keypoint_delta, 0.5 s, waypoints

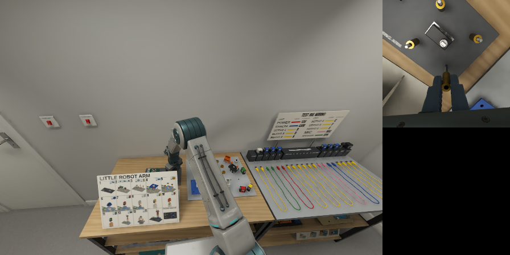R -112 767 545, -1 100 0, 68 0 73, 11. Base. Camera 858, 0 57 82, 100 0 0

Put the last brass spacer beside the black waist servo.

R500526500507500508492500492 B501500500
